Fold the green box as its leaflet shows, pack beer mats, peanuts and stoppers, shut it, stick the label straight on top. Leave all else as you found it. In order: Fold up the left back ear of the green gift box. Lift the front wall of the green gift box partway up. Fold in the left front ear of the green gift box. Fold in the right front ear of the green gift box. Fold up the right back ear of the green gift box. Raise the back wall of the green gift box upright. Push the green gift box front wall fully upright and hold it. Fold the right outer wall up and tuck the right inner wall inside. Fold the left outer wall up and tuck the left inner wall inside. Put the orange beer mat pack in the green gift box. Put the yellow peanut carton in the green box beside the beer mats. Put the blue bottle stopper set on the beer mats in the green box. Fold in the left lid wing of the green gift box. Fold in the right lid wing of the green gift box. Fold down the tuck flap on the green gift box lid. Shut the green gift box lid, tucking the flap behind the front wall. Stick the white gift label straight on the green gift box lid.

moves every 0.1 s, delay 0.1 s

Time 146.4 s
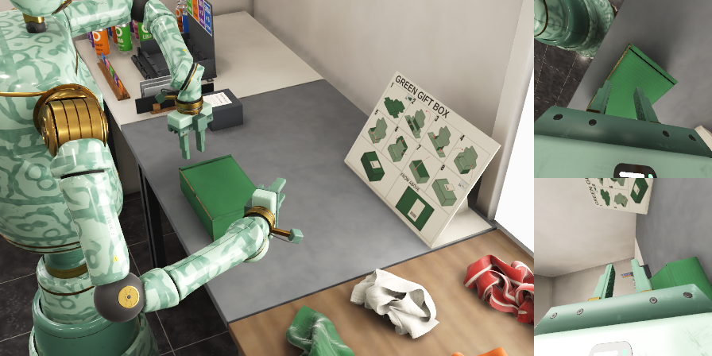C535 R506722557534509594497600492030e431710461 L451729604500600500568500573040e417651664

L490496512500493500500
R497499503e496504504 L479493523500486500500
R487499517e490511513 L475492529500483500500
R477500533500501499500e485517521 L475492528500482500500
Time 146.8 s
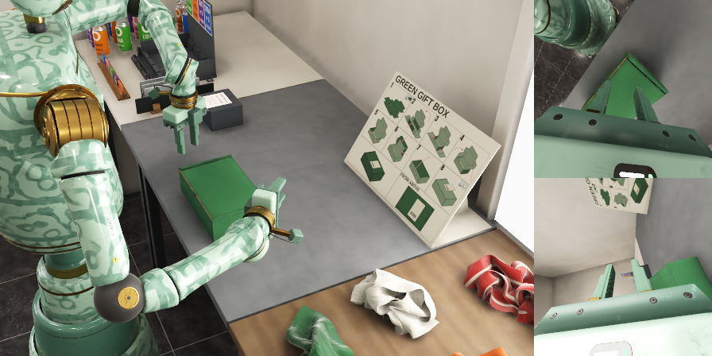C535 R505722558534509594497600492030e430711461 L446727610500600500558500581040e413649669

R472500541500502499500e488515520 L475492528500482500500
R471499541e495509515 L475492528500482501500
R471498541500501500500e498508515 L475492528501483501500
R471499541500501500500e487514526 L476492528501483501500
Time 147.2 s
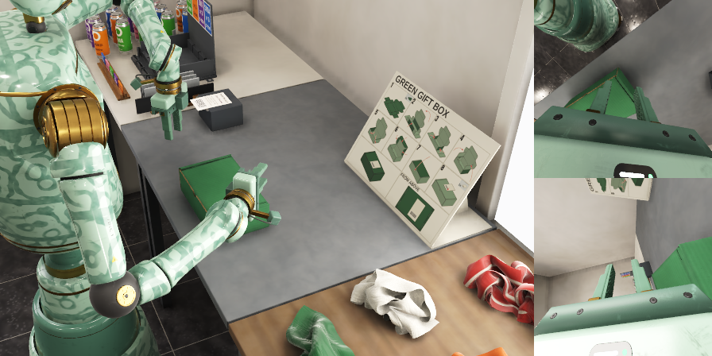C535 R494722574536509593497600492030e426717469 L435724622500600499535500594040e400645679

R470500541500501500500e473520539 L476492528500483501500
R472499538500501500500 L475492528500482500500
R483500524 L475492527500482500500
R494500508 L476492527501483501500
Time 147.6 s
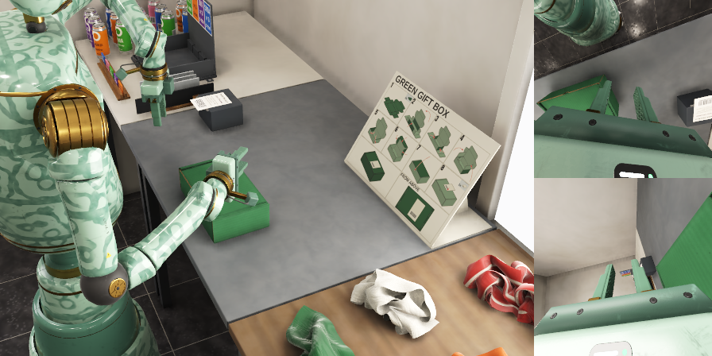C535 R483722590537509592497600492030e417723483 L426721633501600500513500599040e383643687

L477492527501483501500
L478493525500484501500
L485496516500490500500
L494498506
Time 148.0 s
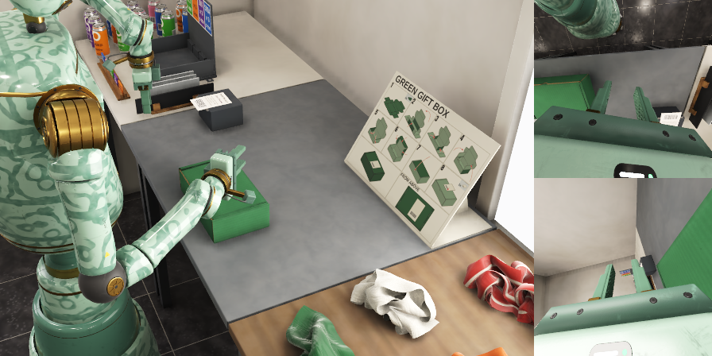C535 R482722592537509592497600492030e415724486 L415717645500600500486500599040e364642691

R501500500500501500500
R501500499
hold
hold
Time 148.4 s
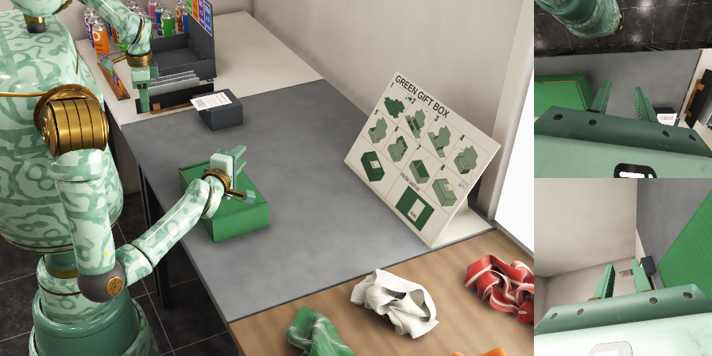C535 R482723592538509592497600492030e415724486 L415717646500600500485500599040e361642691

L500500500
B500501500
B500506500
B501513500
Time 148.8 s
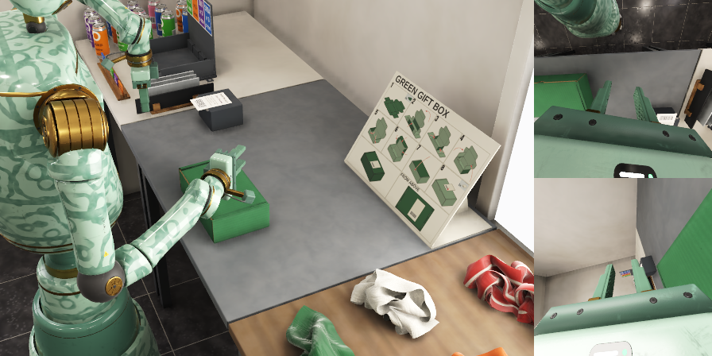C535 R482723592538509592497600492030e415724486 L415717646500600500485500599040e361642691

B501520500
B501526500
B501532500
B502538500
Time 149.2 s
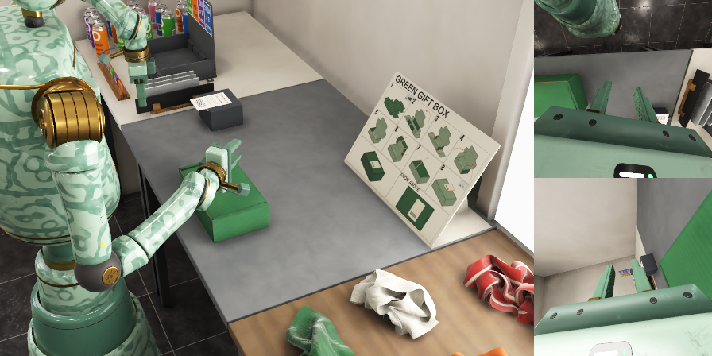C535 R478723600538509592497600492030e411724493 L411717654500600500485500599040e358642698

B502543500
B502547500
B502550500
B503553501
